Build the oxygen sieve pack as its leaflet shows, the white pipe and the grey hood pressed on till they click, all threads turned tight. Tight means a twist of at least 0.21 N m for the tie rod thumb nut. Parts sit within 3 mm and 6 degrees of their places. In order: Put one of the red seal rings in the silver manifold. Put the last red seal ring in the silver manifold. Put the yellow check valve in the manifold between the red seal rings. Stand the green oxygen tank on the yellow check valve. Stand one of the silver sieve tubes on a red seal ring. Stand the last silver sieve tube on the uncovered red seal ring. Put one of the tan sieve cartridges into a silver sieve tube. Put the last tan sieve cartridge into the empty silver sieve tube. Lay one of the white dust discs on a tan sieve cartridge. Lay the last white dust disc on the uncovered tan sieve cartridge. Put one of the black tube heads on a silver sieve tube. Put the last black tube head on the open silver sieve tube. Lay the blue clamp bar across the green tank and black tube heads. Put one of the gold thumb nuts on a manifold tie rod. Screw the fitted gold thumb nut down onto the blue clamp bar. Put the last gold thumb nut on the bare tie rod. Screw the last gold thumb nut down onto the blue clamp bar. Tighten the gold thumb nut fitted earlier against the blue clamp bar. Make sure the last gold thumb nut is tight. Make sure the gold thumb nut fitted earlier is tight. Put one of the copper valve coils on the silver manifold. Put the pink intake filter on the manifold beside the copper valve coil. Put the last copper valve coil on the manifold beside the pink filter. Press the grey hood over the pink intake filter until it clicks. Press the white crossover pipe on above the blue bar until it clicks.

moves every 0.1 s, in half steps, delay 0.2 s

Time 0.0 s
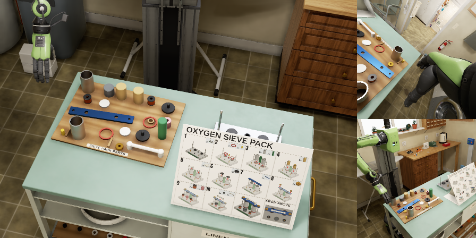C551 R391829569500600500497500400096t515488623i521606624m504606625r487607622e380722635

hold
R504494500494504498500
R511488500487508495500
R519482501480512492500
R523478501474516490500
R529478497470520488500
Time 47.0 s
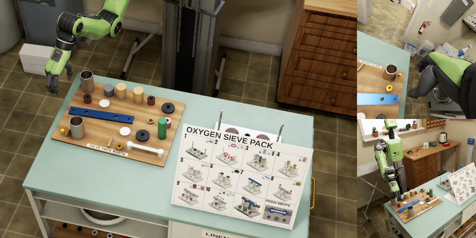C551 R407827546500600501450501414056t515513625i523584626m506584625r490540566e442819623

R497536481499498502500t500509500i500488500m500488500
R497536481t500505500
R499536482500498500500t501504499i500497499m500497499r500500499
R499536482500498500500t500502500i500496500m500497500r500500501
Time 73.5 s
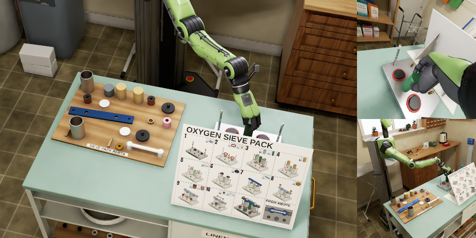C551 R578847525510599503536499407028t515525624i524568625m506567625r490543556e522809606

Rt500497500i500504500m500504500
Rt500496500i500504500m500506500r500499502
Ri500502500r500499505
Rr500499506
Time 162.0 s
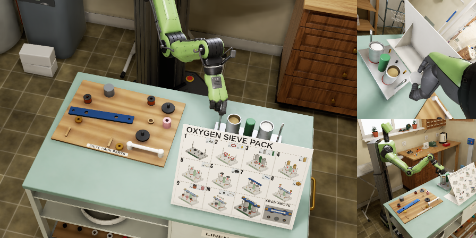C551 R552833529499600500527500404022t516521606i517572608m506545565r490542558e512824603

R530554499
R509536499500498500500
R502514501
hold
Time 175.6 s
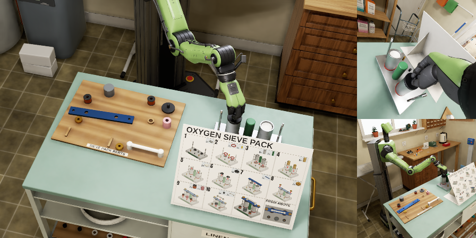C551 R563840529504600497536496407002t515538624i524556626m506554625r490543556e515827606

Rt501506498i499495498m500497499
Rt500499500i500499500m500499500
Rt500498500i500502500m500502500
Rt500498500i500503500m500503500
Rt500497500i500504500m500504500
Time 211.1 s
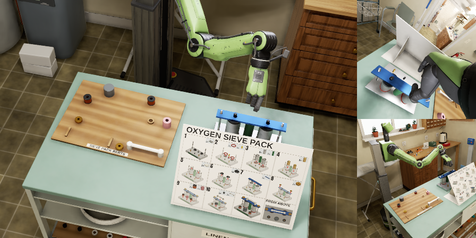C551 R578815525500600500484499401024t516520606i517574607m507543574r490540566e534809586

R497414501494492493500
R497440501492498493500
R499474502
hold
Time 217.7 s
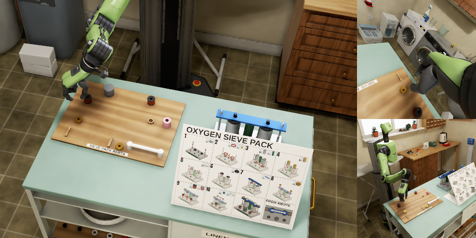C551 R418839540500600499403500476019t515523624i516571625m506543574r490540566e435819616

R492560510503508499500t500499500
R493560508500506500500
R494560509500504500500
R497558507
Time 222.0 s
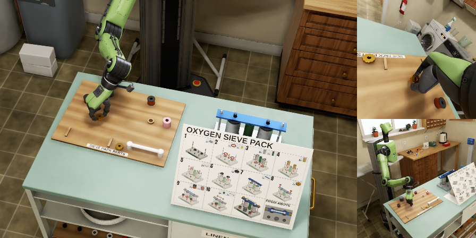C551 R442862541500600500421500439013t515527624i515566626m507544563r490542556e443835625

R585476491500462500500
R585474491500462500500
R588472490500462500500
R590472491501462498500
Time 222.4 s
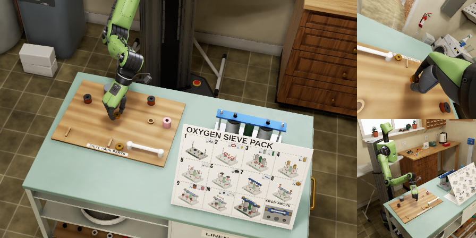C551 R459857539500600500441500419013t515527624i515566626m507544563r490542556e451838624

R592472492501462498500
R594470492500462500500
R594468490498462499500
R598468492499462497500
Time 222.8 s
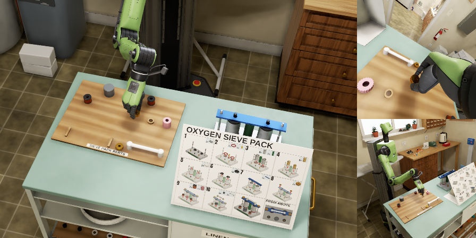C551 R477851538500600501466500406013t515527624i515566626m507544563r490542556e463839620

R601468491501462498500
R603468492500462500500
R605466490500462500500t502511498m500501500r500501500
R605466490500462500500
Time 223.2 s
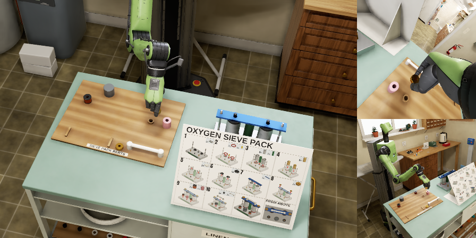C551 R497845536500600500493500400013t515527624i515566626m507544563r490542556e478836616

R607464491500464500500
R609466492501466498500
R609468492499466497500
R607470491498468499500
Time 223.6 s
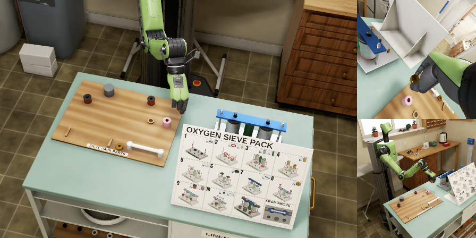C551 R519837534500600501521501402014t516527624i515566625m507545563r490543556e493830612

R607472491500470500500
R598482492500474500500
R579496495498480499500
R553506497498488499500
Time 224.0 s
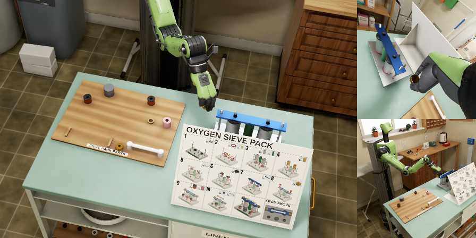C551 R542831532500600501543501409014t516527624i515566625m507545563r490543556e507820609

hold
hold
hold
R502500501500500500500
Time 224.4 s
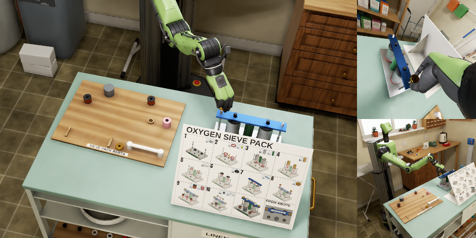C551 R551832531500600500550500413014t516527624i515566625m507545563r490543556e510818610

R502500501
R502506501
R500512500
R500518500
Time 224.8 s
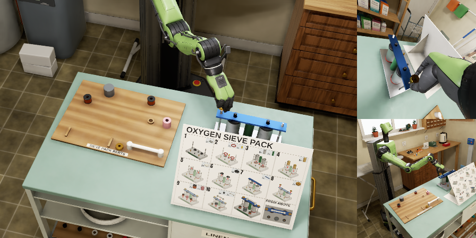C551 R551832531500600500550500413014t516527624i515566625m507545563r490543556e510818610

R500520500
R500520500
R500518500
hold
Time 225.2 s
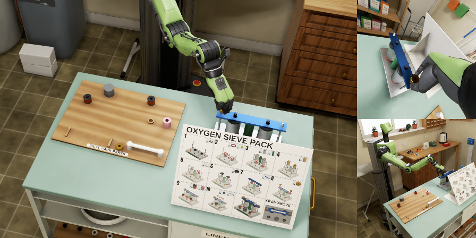C551 R551836531500600500550500413014t516527624i515566625m507545563r490543556e510820611

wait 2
Rt501506499i501494499m500500501r500500501
Rt500496500i500504500m500500502r500499502
Rt498495500i501504500m500500503r500499502
Rt492497500i507502500r500499502
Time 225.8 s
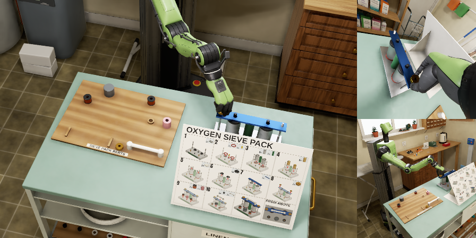C551 R551838531500600500550500413015t516526625i515567626m507545564r490543557e510820611

Rt486502500i513498500m500500502r500500502
R500500500t485507500i515494500m500500502r500500502
Rt490508500i510492500
Rt499510500i502491499m500500502r500500501
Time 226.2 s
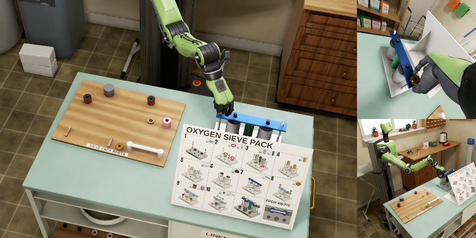C551 R551838531500600500550500413016t502526625i528567626m507545567r490542560e510820611

Rt507512499i495489497r500500501
Rt510513499i493488497
Rt511508500i494491498r500500501
Rt511507499
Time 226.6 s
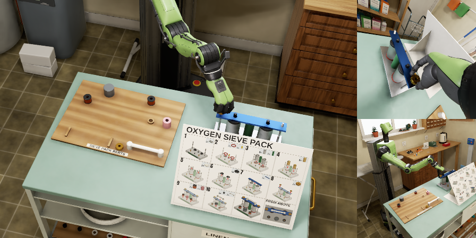C551 R551838532500600500550500413004t500534625i530559625m507545569r490542561e510820611

Rt512507498i494492496
Rt512508498i493492496
Rt512509497i492491496m500500501
Rt512510497i492491496
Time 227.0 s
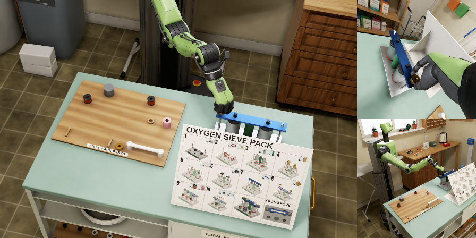C551 R551838531500600500550500413009t504530625i527562626m507545569r490542562e510820611

Rt512512496i493489496
Rt511513496
Rt509514496
Rt503499500i498501500r500500501
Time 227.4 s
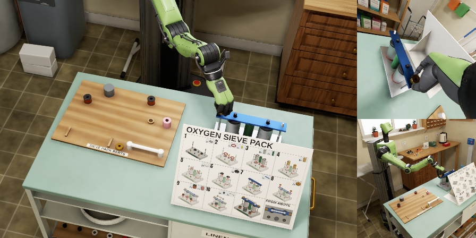C551 R551838531500600500550500413014t514527625i516566625m507545570r490542562e510820611

Rt502496500i498504500
Rt501496500i499505500
Rt496497500i504503500
Rt488501500i511499500
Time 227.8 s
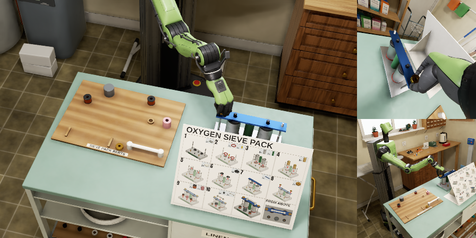C551 R551838532500600500550500413019t517524625i514569626m507545570r490542562e510820611

Rt483505500i516494500
Rt485508500i514492500
Rt494509499i506492499
Rt503511499i497490498
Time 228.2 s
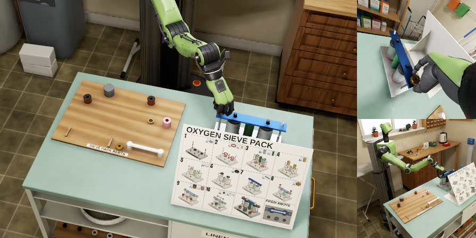C551 R551838531500600500550500413014t500527625i531565626m507545570r490542562e510820611

Rt510513499i493487497
Rt511508500i494490498
Ri494491497
Rt511507499
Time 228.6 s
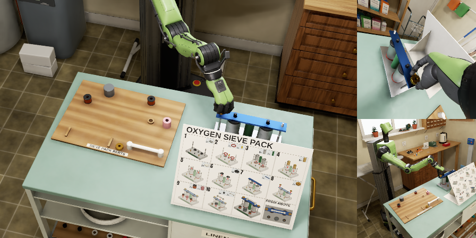C551 R551838531500600500550500413004t501533625i530559626m507545570r490542562e509820611

Rt512508498i493492496
Rt513509497i493492496
Rt513510497i492491496
Rt513511496i493490496
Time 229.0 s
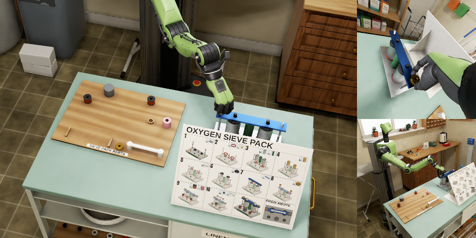C551 R551838531500600500550500413010t505530625i525563626m507545570r490542562e510820611

Rt512512496i494489496
Ri497488497
Rt504500500i497500500
Rt502497500i498503500
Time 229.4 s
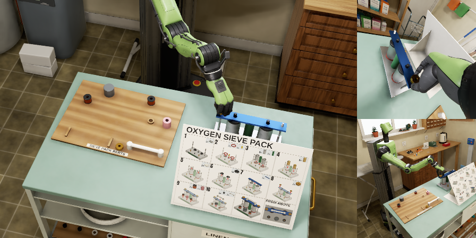C551 R551838531500600500550500413014t515527625i516566625m507545570r490542562e510820611

Rt502495500i499504500
Rt498496500i501503500
Rt491499500i508501500
Rt484504500i514496500
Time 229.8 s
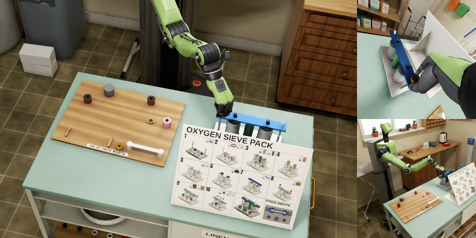C551 R551838532500600500550500413020t517523625i515570626m507545570r490542562e510820611

Rt484508500i516493500
R500500500t490509500i510492500
Rt500510500i501491499
Rt507512499i494488497
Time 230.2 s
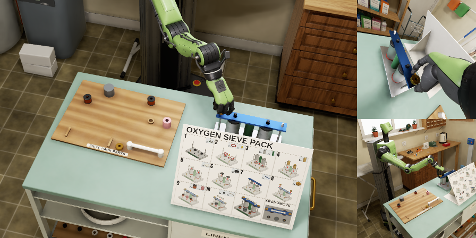C551 R551838531500600500550500413011t499529625i532564626m507545570r490542562e510820611

Rt510513498i493487496
Rt511508499i494491497
Ri494492497
Rt512507499i493492497
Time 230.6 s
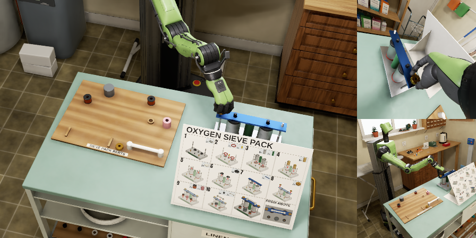C551 R551838531500600500550500413004t501534624i530559625m507545570r490542562e509820611

Rt513508498i493492496
Rt513509497i492491496
Rt513510496i493490496
Rt512512496i494489496
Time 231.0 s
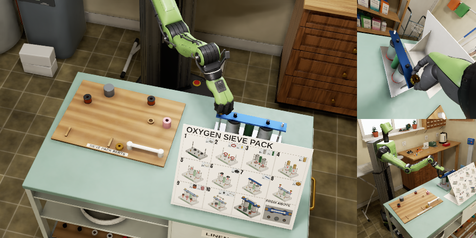C551 R551838531500600500550500413011t507529625i524564626m507545570r490542562e510820611

Rt510513496i496488496
Ri498487497
Rt503499500i498502500
Rt502496500i499504500
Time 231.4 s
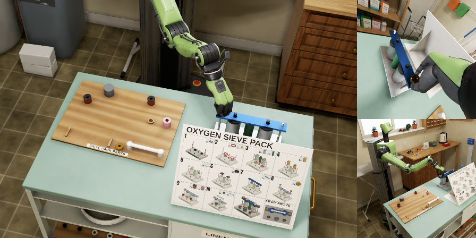C551 R551838531500600500550500413014t516527625i515566626m507545570r490542562e509820611

Rt500495500i499504500
R500500500t494497500i505502500
Rt486501500i512499500
Rt483506500i516494500
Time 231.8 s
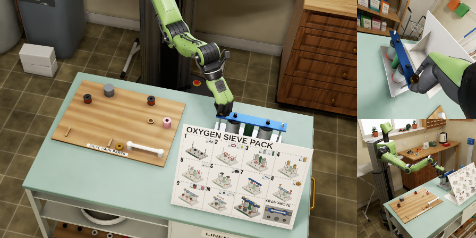C551 R551838531500600500550500413020t515523625i516570626m507545570r490542562e510820611

Rt487509500i512492500
Rt496510500i504491499
Rt505512499i497489498
Rt510513499i493487497
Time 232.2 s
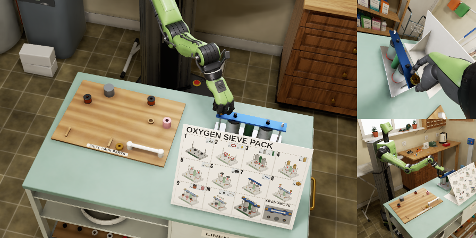C551 R551838531500600500550500413008t498531625i532562626m507545570r490542562e510820611

Rt511508499i494491497
Rt511507499
Rt512507499i494492497
Rt512508498i493492496
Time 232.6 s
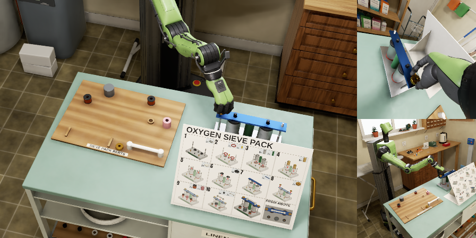C551 R551838531500600500550500413006t502532625i529560626m507545570r490542562e509820611

Rt512509497i492491496
Rt513510497i493490496
Rt512511496i493489496
Rt511513496
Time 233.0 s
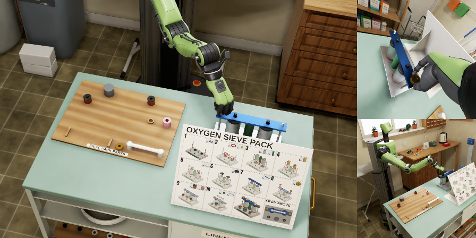C551 R551838531500600500550500413012t508528625i522564626m507545570r490542562e510820611

Rt509514496
Rt504500500i498501500
Rt503497500i499504500
Rt502496500i499505500
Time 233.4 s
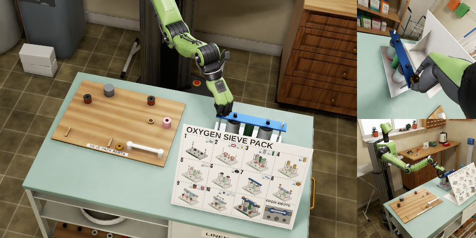C551 R551838531500600500550500413014t516527625i515566625m507545570r490542562e509820611

Rt497497500i502503500
Rt489499500i509500500
Rt483504500i515495500
Rt484508500i515492500
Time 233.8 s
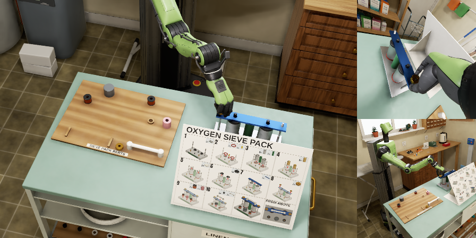C551 R551838531500600500550500413020t513523625i518571626m507545570r490542562e510820611

Rt492509500i508492500
Rt502511499i499490498
Rt509513499i493488497
Rt510512498i493488496
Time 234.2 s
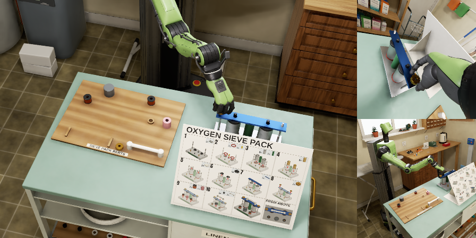C551 R551838531500600500550500413006t499532625i532560625m507545570r490542562e509820611

Rt511507500i494491498
Rt512507499i494492497
Rt512507499i493492497
Rt512509497i493491496
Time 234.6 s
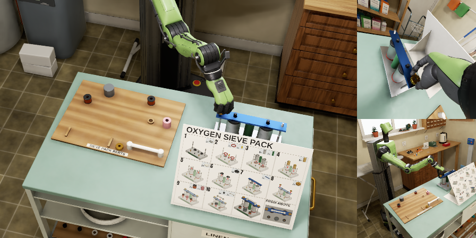C551 R551838531500600500550500413006t502532625i528561626m507545570r490542562e509820611

Rt513510497i493491496
Rt512511496i493490496
Rt512512496i494489496
Rt510513496
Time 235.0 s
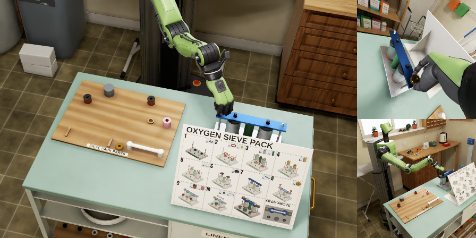C551 R551838531500600500550500413013t510528625i520565626m507545570r490542562e510820611

Ri499487497
Rt503498500i499502500
Rt502495500i499505500
Rt499496500i500504500
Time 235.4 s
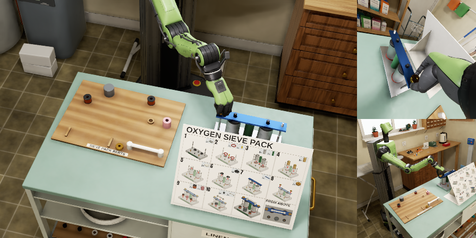C551 R551838531500600500550500413014t517527625i515567626m507545570r490542562e509820611

R500500500t492498500i506502500
Rt485503500i513497500
Rt483507500i516493500
Rt488508500i511492500
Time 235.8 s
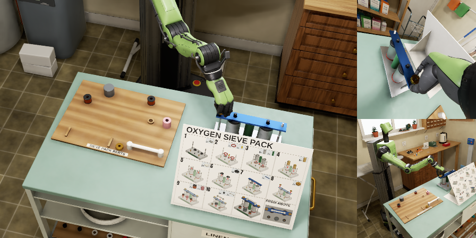C551 R551838531500600500550500413019t509524625i522570626m507545570r490542562e510820611

Rt498510500i503491499
Rt506512499i495489497
Rt510513498i493487496
Rt511508499i494491497
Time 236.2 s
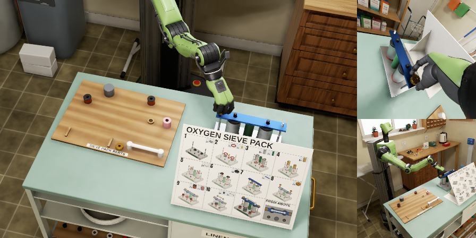C551 R551838531500600500550500413004t500533625i531559625m507545570r490542562e509820611

Rt511507499
Rt512507499i493492497
Rt512508498i493492496
Rt513509497i492491496
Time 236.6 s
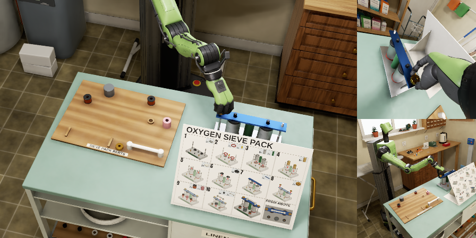C551 R551838531500600500550500413007t503532625i528561625m507545570r490542562e509820611

Rt513510497i493490496
Rt513511497i494489497
Ri495488497
Rt509514496
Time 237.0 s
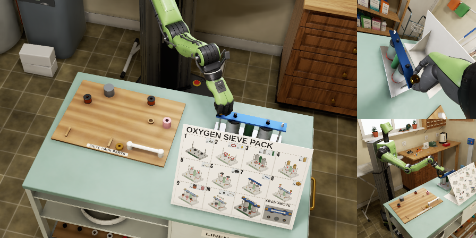C551 R551838531500600500550500413013t511527625i519565626m507545570r490542562e509820611

Rt504499500i498501500
Rt502496500i499504500
Rt501496500i500504500
Rt496497499i504503499
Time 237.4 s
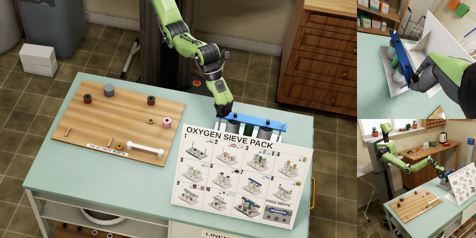C551 R551838531500600500550500413016t517525625i515568626m507545570r490542562e509820611

Rt488500499i511499499
Rt483505500i516495500
Rt485508500i514493500
Rt494509500i506492500
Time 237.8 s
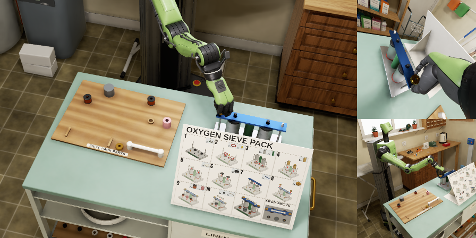C551 R551838531500600500550500413018t506524625i526568625m507545570r490542562e510820611

Rt503511499i497489498
Rt509513499i493487497
Rt511509500i493490498
hold
